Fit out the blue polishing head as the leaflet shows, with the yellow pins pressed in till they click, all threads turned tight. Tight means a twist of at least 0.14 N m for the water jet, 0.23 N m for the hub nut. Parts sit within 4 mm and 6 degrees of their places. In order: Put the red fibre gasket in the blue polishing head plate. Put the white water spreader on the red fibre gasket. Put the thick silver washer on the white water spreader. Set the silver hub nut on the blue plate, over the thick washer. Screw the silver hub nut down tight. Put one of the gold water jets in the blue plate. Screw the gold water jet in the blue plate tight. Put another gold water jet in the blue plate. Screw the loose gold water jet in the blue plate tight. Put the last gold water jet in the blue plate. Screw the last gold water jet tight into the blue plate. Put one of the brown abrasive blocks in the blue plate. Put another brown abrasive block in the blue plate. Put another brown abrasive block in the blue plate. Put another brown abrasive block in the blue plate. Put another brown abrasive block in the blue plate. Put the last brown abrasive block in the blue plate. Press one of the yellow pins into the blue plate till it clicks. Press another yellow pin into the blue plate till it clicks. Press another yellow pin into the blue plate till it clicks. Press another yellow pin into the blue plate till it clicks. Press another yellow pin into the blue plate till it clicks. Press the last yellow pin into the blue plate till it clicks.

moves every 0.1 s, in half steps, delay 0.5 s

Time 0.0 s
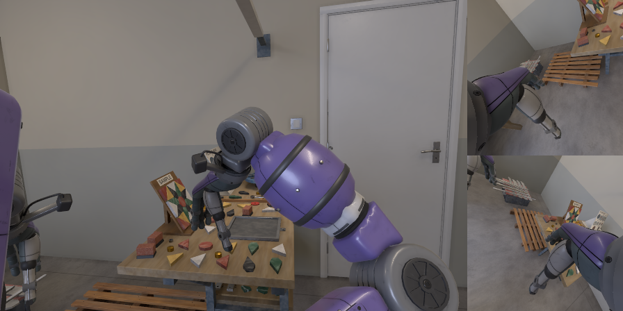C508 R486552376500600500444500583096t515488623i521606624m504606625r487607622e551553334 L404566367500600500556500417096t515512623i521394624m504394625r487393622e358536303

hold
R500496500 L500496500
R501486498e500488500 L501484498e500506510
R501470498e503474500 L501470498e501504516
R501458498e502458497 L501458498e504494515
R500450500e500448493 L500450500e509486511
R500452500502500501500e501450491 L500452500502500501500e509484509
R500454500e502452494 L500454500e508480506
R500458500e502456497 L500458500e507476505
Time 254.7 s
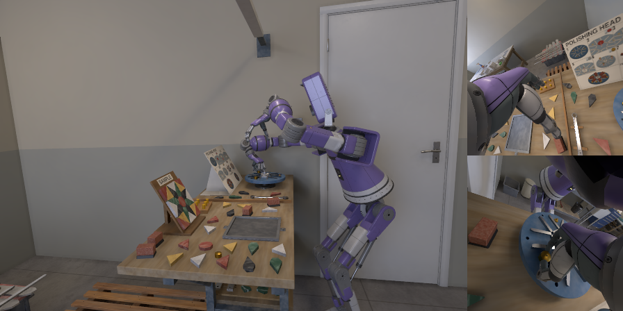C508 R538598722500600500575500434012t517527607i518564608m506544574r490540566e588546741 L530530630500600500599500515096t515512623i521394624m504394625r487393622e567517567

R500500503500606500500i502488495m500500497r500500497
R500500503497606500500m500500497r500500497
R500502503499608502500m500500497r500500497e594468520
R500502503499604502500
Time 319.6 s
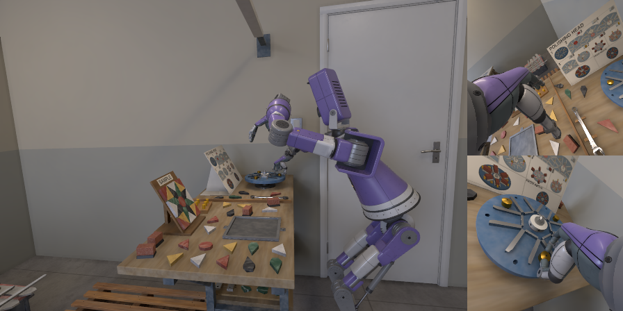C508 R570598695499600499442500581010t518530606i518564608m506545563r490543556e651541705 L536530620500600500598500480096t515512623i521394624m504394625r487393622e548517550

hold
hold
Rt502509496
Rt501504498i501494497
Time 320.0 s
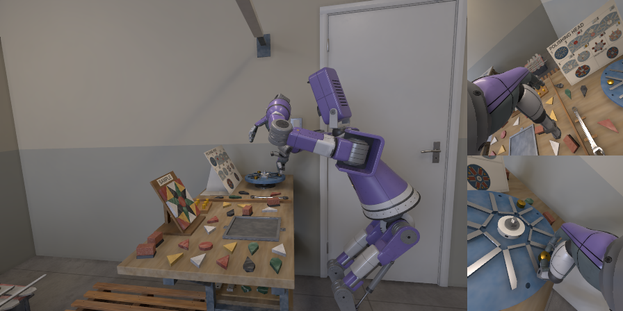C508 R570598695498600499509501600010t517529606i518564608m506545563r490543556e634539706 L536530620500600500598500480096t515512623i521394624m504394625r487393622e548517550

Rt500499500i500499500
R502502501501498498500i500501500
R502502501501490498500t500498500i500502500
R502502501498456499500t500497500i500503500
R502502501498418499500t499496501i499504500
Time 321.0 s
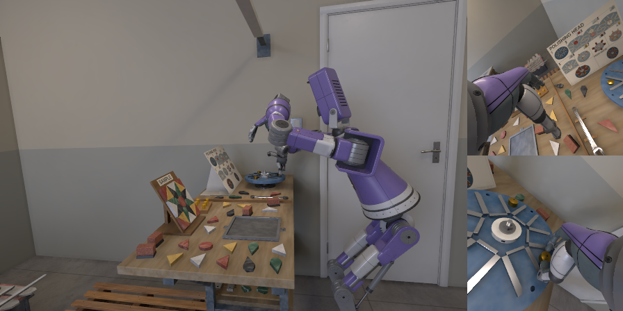C508 R570598695500600499497501600016t516526606i517567609m506545563r490543556e636539706 L536530620500600500598500480096t515512623i521394624m504394625r487393622e548517550

R499498502499394502500i500499500r500499504
R497498500499400502500
R496498502498410503500m500500501
R496498502498414503500
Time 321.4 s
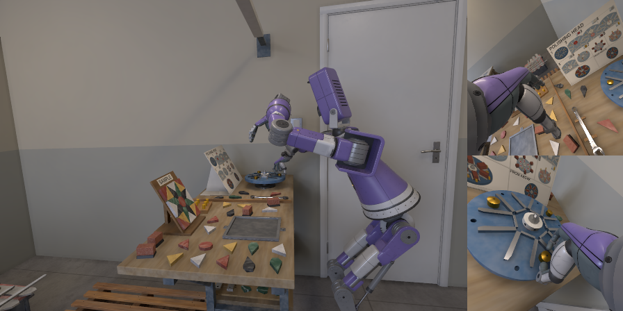C508 R570598695501600500427501569019t517523607i517571608m506544570r490541562e658541704 L536530620500600500598500480096t515512623i521394624m504394625r487393622e548517550

R497498500499414502500
R497498498500410503500
R498500499500404500500
R498500499500398500500
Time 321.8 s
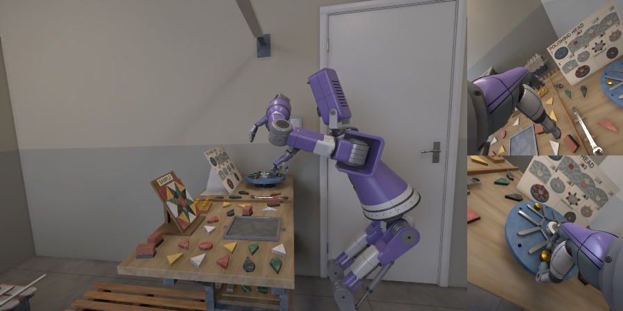C508 R570598695501600500400501504018t517524606i517570607m506543574r490540566e667541702 L536530620500600500598500480096t515512623i521394624m504394625r487393622e548517550

R498500496500392500500
R498500496500388500500e403494512
R500500497500392500500
R500500497500390500500e400488500
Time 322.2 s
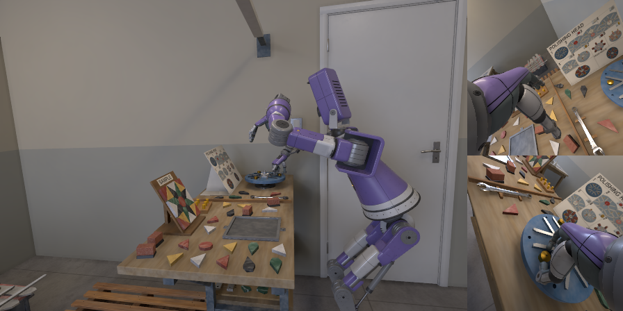C508 R569598695501600500418501443018t517524606i517570608m506543574r490540566e660541704 L536530620500600500598500480096t515512623i521394624m504394625r487393622e548517550

R502504497501392498500
R501498498501390498500
R501500498501392498500e423492485
R501500498503390500500
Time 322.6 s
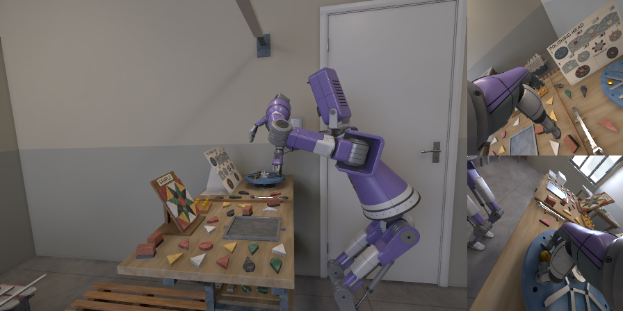C508 R569597694499600500482500402018t517524606i517570608m506543574r490540566e641540706 L536530621500600500598500480096t515512623i521394624m504394625r487393622e548517550

R503500500503390500500
R503502500503396500500e464496489
R502502501501430498500
hold
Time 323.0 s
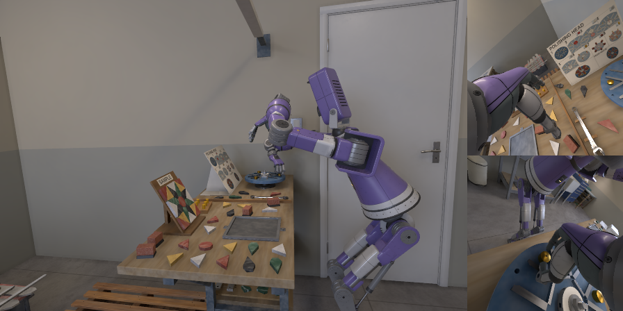C508 R569598694500600499555500417018t517524606i517570608m506543574r490540566e623539704 L536530620500600500598500480096t515512623i521394624m504394625r487393622e548517550

hold
R500500500
Rt500502500i500498500
Rt501505500i501495500
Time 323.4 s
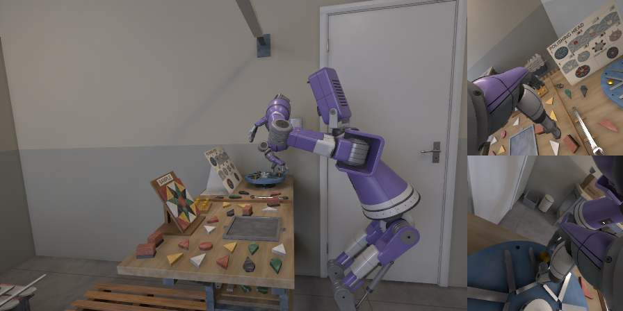C508 R570598694500600500596500471018t517524606i517570608m506543574r490540566e615538702 L536530620500600500598500480096t515512623i521394624m504394625r487393622e548517550

hold
R500500500500502500500i500495500
Rt500499500i500495500
R500500500500502500500t500498500i500499500
R500502500500506500500t500502498i501497498m500500499r500500499
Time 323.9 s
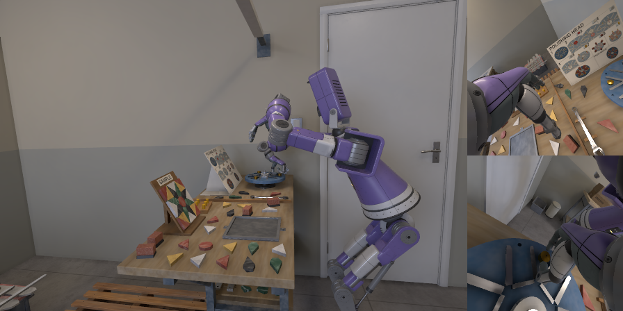C508 R570598694500600500596500473015t517526607i517568608m506543574r490540566e615538702 L536530620500600500598500480096t515512623i521394624m504394625r487393622e548517550

R499502502499540502500t500508497i501493496m500500497r500500497
R499500502500582500500t501511496i502490495e529502508
R499500502500606500500t501509497m500500497r500500497
R499500502500606500500t504511496i502488495m500500497r500500497
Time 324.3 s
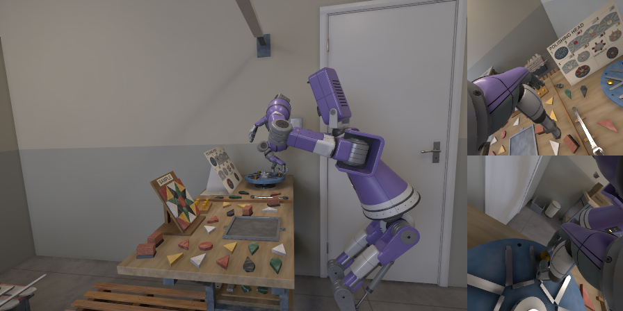C508 R570598694500600500596500472012t517527607i518564608m506543574r490540566e615538702 L536530620500600500598500480096t515512623i521394624m504394625r487393622e548517550

R499500502500582500500m500500497r500500497
R499502502500556500500m500500497r500500497
R500500500500478500500t507507497i501491496m500500497r500501497
Rt507504498i500494498m500500497
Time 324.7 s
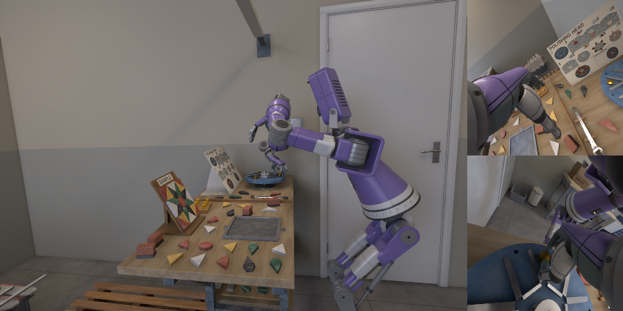C508 R569598694500600500572500430009t514529606i518563607m506543571r490540563e619538703 L536530620500600500598500480096t515512623i521394624m504394625r487393622e548517550

Rt505502498i500496498m500501499r500501500
Rm500500501r500500502
Rt503503498i501494497m500500502
R503502500500506500500
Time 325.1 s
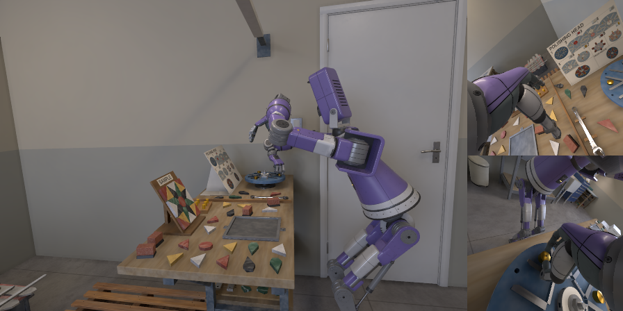C508 R569597694500600501547501412009t514529607i518563608m506543567r490541559e624539704 L536530620500600500598500480096t515512623i521394624m504394625r487393622e548517550

R504504501500520500500t502504498i501493497
R504504501500524500500t502505498
R504504501498516499500t503506497i501492496m500500499r500501499
hold
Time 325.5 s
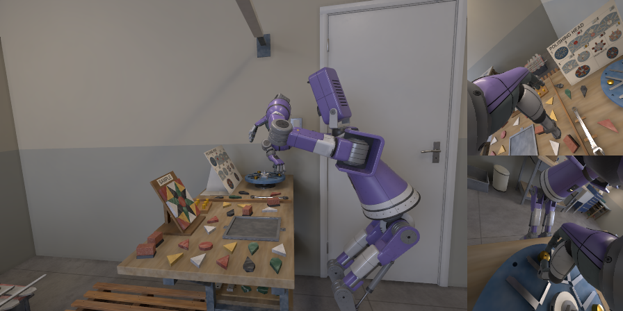C508 R569597694500600500555501416010t517529607i518564608m506544567r490541560e623539704 L536530620500600500598500480096t515512623i521394624m504394625r487393622e548517550

Rt505507496i502491496
Rt505508496m500501499r500500499
hold
Rt505509496i502489495m500501498r500501498
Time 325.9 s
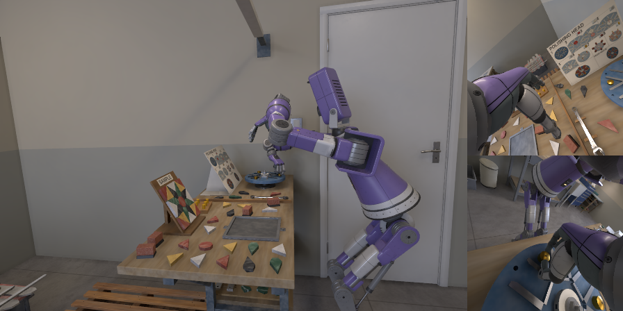C508 R569597694500600500544500410010t515529607i518563608m506544567r490541560e625540705 L536530620500600500598500480096t515512623i521394624m504394625r487393622e548517550

hold
Rt505511495m500500498
R504506501500506500500
R504506501500522500500
R504504501500528500500
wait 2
R504506501
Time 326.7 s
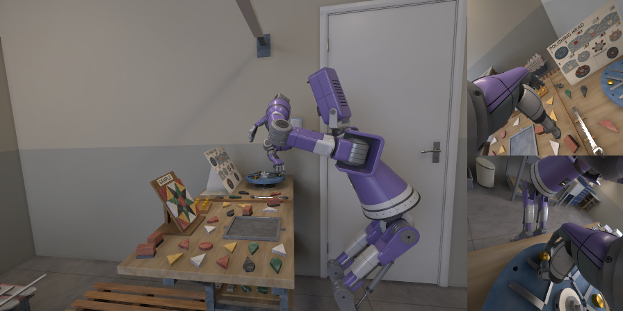C508 R569597694500600500544500410010t516529607i519563608m506545564r490543557e625540705 L536530620500600500598500480096t515512623i521394624m504394625r487393622e548517550

hold
hold
R500500500500500500500
Rt508511495i501488495m500500499r499500499
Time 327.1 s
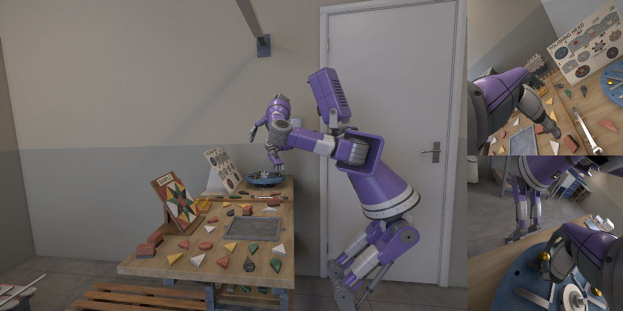C508 R569597694500600500531500405010t514529607i519563608m506545563r490543557e628540705 L536530620500600500598500480096t515512623i521394624m504394625r487393622e548517550

hold
hold
R500500500
hold
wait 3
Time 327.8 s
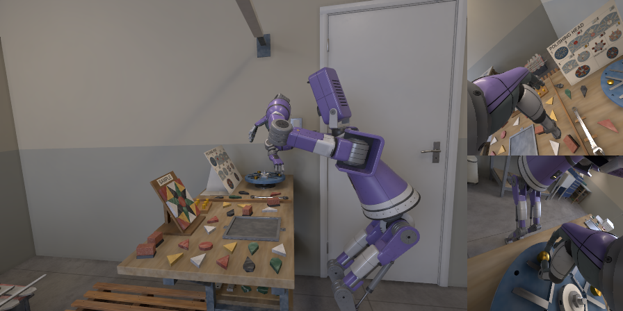C508 R569597694500600500532500405010t516529607i519563608m506545563r489543556e628540705 L536530620500600500598500480096t515512623i521394624m504394625r487393622e548517550

R500500500500500500500
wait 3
R504504501500502500500t504508496i500493496
R508506503t501502499i500498499
Rt500499500i500501500
Rt501498500i501501500
R506504502498502499500t501497500i501502500
R503500500t501497500i500503500
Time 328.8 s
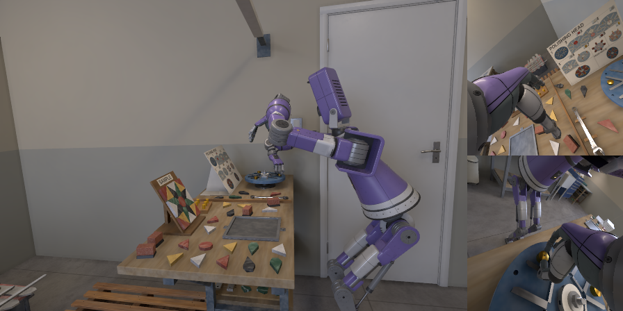C508 R568597694500600500532500405010t517529607i519563608m506545562r489543556e628540705 L536530620500600500598500480096t515512623i521394624m504394625r487393622e548517550

R500480500t500493501i499507500m500499503r500499502
R498458499t500496500i498506500m500499507r501498506
R500440500m500499508r501497507
R500434500t500501499m500500506r500499506
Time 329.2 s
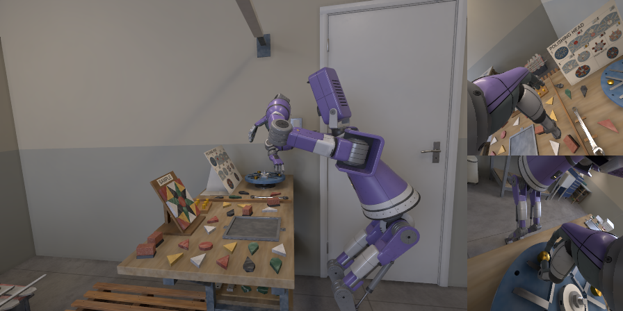C508 R569597694500600500532500405012t516528607i519564608m506545562r489543556e628540705 L536530620500600500598500480096t515512623i521394624m504394625r487393622e548517550

R500446500m500500505r500500504
R500464500i499500500
R500482500r500500502
R500494500
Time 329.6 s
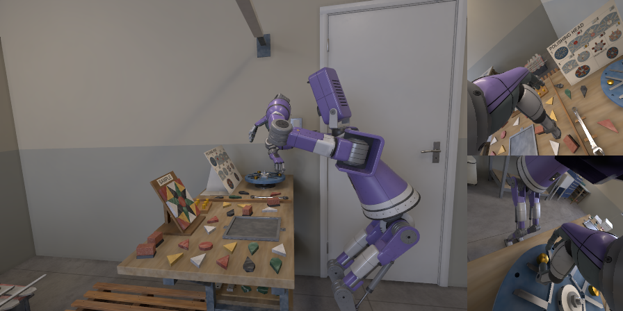C508 R569592694500600499531499405021t517522607i518571608m506544568r490541560e629539705 L536530620500600500598500480096t515512623i521394624m504394625r487393622e548517550

R500500500
hold
hold
Rt501498504i500503505m500500504
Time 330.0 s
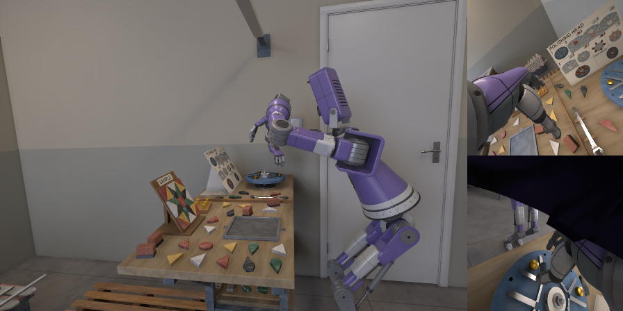C508 R569582694500600499531499405020t517523606i517571608m506543574r490540565e629537705 L536530620500600500598500480096t515512623i521394624m504394625r487393622e548517550

Rt501490513i501514514m499504522
Rt502477517i503526516m498525542
Rt498470511i504525509m500549542
Rt498477503i506517501m501549526
Rt497489499m502535507
Rt499496499m501519501
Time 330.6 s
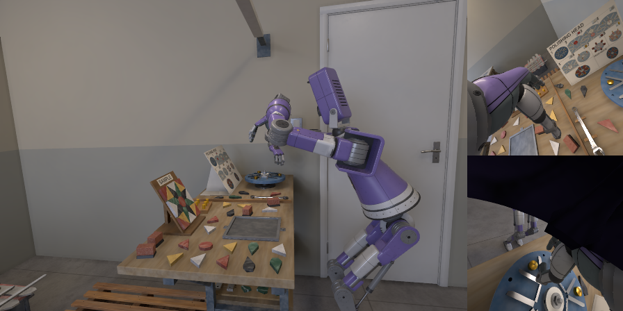C508 R569582694500600499531499405022t517521609i516574612m506543577r490540566e629537705 L536530620500600500598500480096t515512623i521394624m504394625r487393622e548517550

Ri501501500
R499500502500502500500t500502501i501493501m500495500
R499500509500518500500t500508501i500487501m500489499
R499500519500536500500t500512501i500486500m500489499
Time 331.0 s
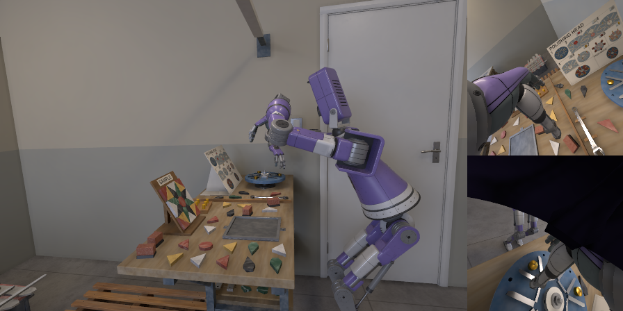C508 R569582694500600499531499405093t516490624i522604625m506593625r490540566e629537705 L536530620500600500598500480096t515512623i521394624m504394625r487393622e548517550

R498500528500556500500t500513501i500488500m500489500
R496500534500568500500i500488500m500487500
R496498537502572501500i500494500m500489500
R496500537502574501500t500503498i500495500m500495500
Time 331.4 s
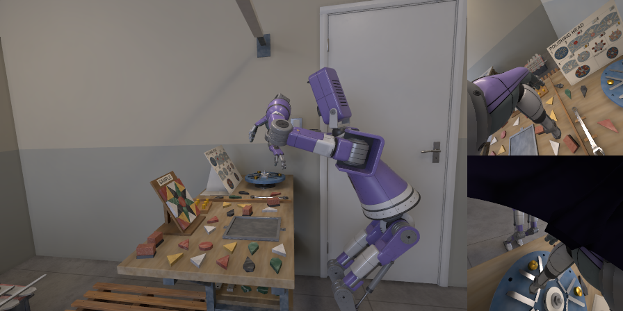C508 R569582694500600499529499404096t515489623i524600625m506601625r490540566e630537705 L536530620500600500598500480096t515512623i521394624m504394625r487393622e548517550

R496500537500574500500t500508499m500497500
R496500537500572500500t500499500i500499500m500499500
R496500537500572500500t500505500i500496500m500496500r500500499
R496500537500574500500t500503500i500499500m500499500r500499500
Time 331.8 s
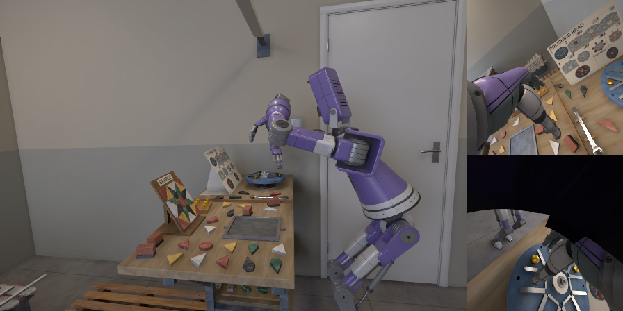C508 R569582700500600500488500401065t515504626i523583625m506585625r490540566e638538706 L536530620500600500598500480096t515512623i521394624m504394625r487393622e548517550

R496498537500574500500i500501500r500499500
R496500537502574501500t500503500i500499500m500499500r500500501e546506493
R497500535502574501500i500501500m500501500r500501500e540510492 Le500502500
R497498535499572502500
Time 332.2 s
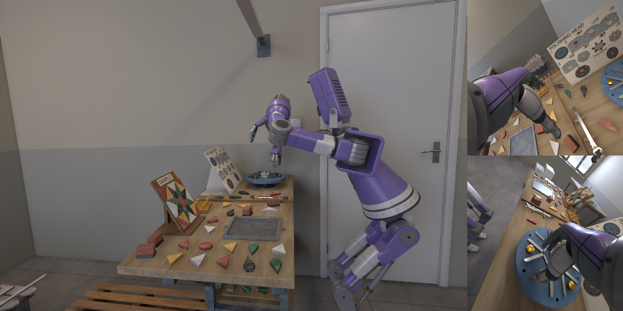C508 R568582708501600500439500421059t515507625i524580625m506581625r490540566e649539706 L536530620500600500598500480096t515512623i521394624m504394625r487393622e548517550

R496498537499574502500
R496500537500574500500
R496500537500576500500
R495500535500574500500
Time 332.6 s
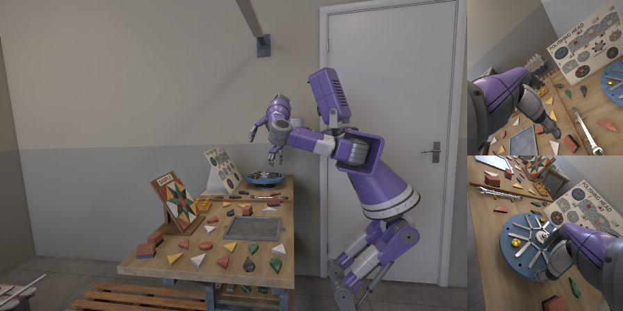C508 R567582716501600500407501463052t515512625i524579625m506579625r490540566e658540704 L536530620500600500598500480096t515512623i521394624m504394625r487393622e548517550

R495500535500574500500
R495500535500576500500
R496500537500576500500
R496500537502574501500
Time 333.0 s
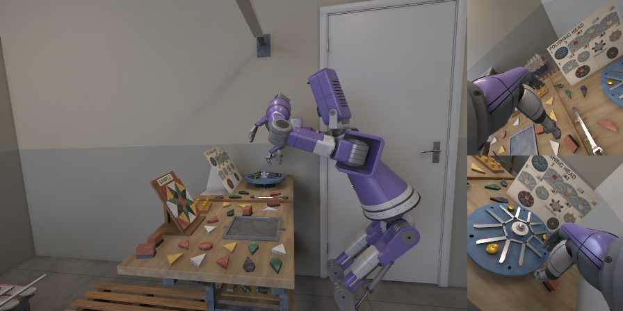C508 R566581724500600500401500516052t515513625i524580625m506580625r490541566e662540703 L536530620500600500598500480096t515512623i521394624m504394625r487393622e548517550

R496500537500574500500
R496502537501574498500e443498509
R496500537501574498500e435494508
R496502537500574500500e431492505 Le501496498
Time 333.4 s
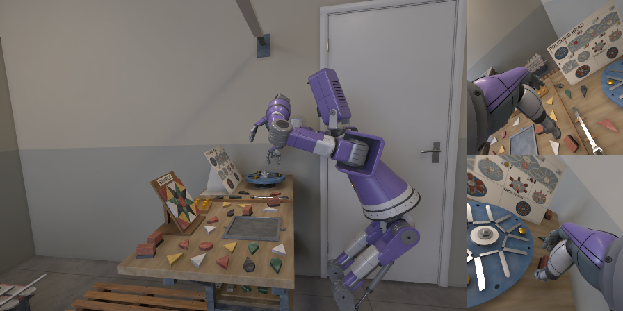C508 R565581731500600499423500564052t515513625i524580625m506580625r490541566e657539704 L536530620500600500598500480096t515512623i521394624m504394625r487393622e548517550

R495510535500574500500e429494504
R495520535501572498500
R496548529501562498500
R498574523500548500500
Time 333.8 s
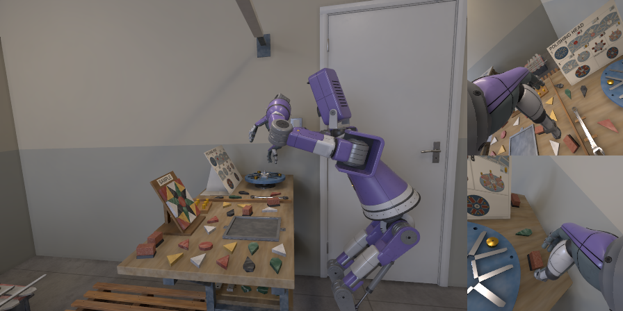C508 R564581739500600500467500594052t515513625i524580625m506580625r490541566e646539706 L536530620500600500598500480096t515512623i521394624m504394625r487393622e548517549

R498574516500532500500
R499554509500520500500
R500528503
hold
